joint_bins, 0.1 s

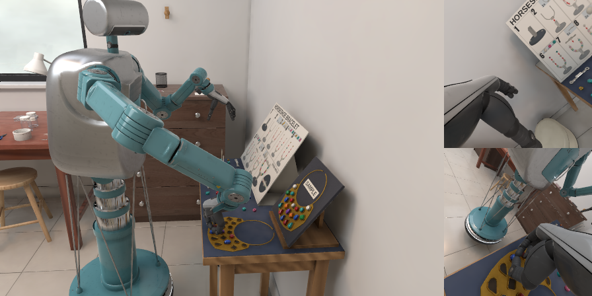R joints 85 62 -113 67 134 -75 -126, 406 -415 8, 1 0 -100, -42 91 0, 0, tips 17 37 107, 19 53 108, 6 43 74. L joints 30 34 -10 126 30 -101 27, 479 279 158, 0 0 -100, -100 0 0, 96, tips 15 12 123, 21 -106 124, 4 -106 125. Torso joints 300. Base. Camera 360 -1212 581, 8 93 -36, 100 -8 2

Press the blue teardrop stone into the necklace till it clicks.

126 126 129 125 129 128 126 0 128 129 128 128 127 128 128 128 128 128 128 128 128 128 128 128 255 128 128 128 128 128 128 128 128 128 128 128 128 128
